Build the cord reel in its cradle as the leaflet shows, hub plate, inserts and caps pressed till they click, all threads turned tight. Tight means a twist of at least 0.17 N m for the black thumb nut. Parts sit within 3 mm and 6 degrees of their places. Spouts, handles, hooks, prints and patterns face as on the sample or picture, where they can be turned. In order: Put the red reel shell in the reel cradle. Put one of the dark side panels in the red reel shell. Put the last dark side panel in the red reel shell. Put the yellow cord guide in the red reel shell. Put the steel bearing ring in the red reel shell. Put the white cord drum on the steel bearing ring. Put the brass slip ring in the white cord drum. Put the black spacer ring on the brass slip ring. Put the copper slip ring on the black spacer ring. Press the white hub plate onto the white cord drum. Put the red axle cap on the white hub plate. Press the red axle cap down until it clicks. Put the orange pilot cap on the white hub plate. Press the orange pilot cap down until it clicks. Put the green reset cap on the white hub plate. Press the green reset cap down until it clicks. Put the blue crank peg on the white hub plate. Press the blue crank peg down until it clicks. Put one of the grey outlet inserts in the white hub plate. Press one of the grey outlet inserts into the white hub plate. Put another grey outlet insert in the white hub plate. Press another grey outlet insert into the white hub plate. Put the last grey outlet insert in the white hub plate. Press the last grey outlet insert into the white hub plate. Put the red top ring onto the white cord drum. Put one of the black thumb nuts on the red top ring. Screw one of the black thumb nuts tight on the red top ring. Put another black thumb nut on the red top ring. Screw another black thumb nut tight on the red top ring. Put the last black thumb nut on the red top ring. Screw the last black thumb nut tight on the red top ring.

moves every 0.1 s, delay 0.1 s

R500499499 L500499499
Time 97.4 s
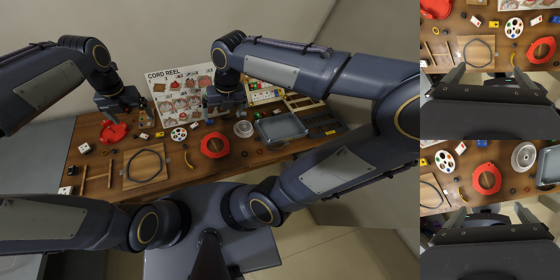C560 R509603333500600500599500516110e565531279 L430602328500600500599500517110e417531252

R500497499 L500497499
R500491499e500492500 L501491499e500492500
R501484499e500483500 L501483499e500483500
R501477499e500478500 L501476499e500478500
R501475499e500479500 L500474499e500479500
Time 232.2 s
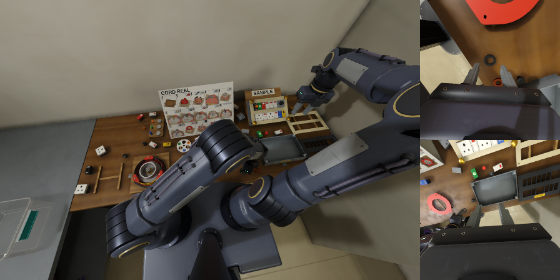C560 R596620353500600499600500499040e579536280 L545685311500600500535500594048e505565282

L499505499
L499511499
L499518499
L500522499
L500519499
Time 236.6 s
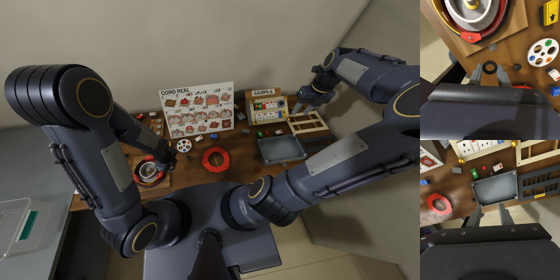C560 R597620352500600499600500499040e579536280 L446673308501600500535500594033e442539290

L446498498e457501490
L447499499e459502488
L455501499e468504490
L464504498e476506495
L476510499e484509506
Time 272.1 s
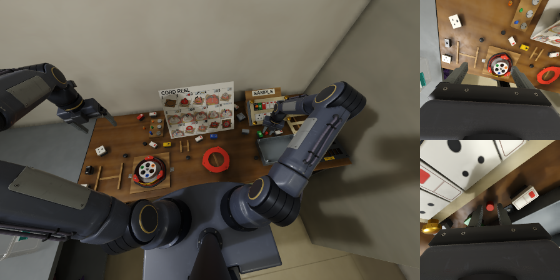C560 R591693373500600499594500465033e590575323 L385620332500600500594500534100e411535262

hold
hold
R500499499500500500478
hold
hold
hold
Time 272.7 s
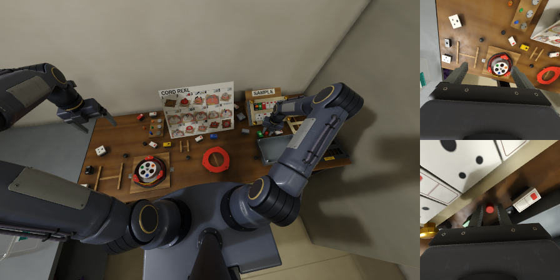C560 R591695374500600500594500465026e590576324 L385620332500600500594500534100e411535262

hold
hold
R500499499501500500492
hold
hold
hold
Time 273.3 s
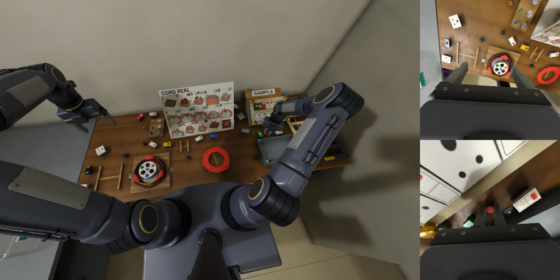C560 R591695374500600500594500465018e590575323 L385620332500600500594500534100e411535263

R499493499
R499486499
R499474499
R498464498
R490462495
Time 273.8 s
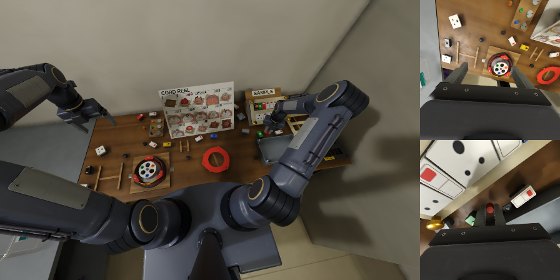C560 R591688374500600501594500465018e590571321 L385620332500600500594500534100e411535262

R480466492
R467477487
R458489484499500500500
R453495482e483487499
R452497481
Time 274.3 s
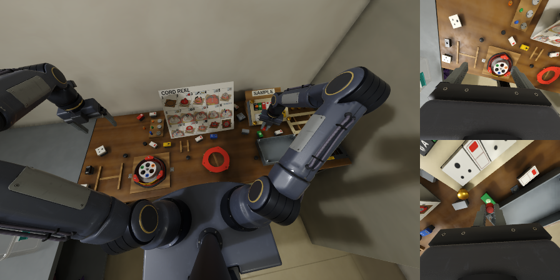C560 R577674369500600500594500465018e583558315 L385620332500600500594500534100e411535263

R450498480
R452498481
R451498481
R451498481
R451498481
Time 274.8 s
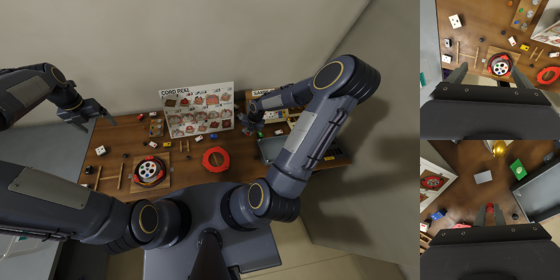C560 R551673359500600500594500465018e571551316 L385620332500600500594500534100e411535263

R451498481
R452498481e473496505
R452498481e473497505
R451498481e469498504
R452498481e468499502
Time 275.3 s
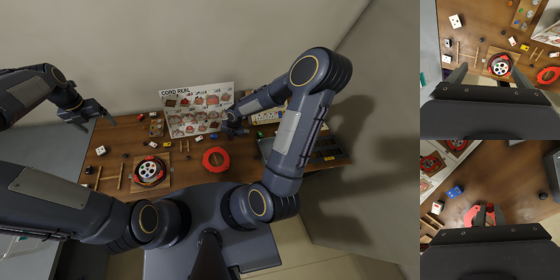C560 R523672348500600500594500465018e555549318 L385620332500600500594500534100e411535263

R451498480e467500501
R451498480e466501501
R451498481e465502500
R452498481e465503498
R452498481e466504497
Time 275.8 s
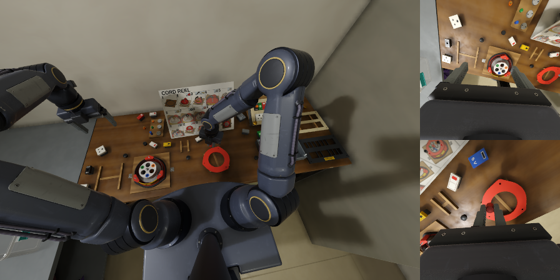C560 R497671338500600500594500465018e537548318 L385620332500600500594500534100e411535263

R452497481e466505496
R451498481e465506495
R452498481e466508494
R453498481e468509493
R453498482e468510492
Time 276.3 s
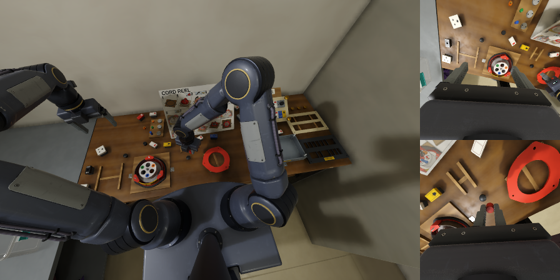C560 R470671328500600500594500465018e518551315 L385620332500600500594500534100e411535263

R453498481e468511491
R453498481e469513491
R453498481e469515490
R453498482e469516488
R452497481e468518487
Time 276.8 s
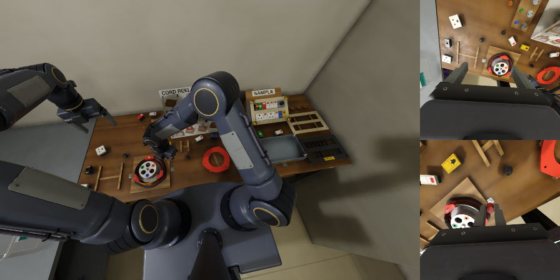C560 R443670318500600500594500465018e500557310 L385620332500600500594500534100e412535263

R454497481e470519487
R458498483e473520487
R465500486e476520489
R477505491
R488510494
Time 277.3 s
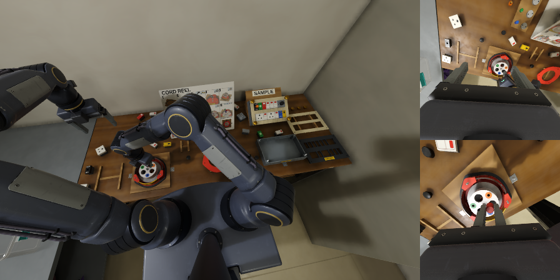C560 R419669309500600500594499465018e485568303 L385620332500600500594500534100e412535263

R496510498
R500508499
R501505500
R501504500
hold
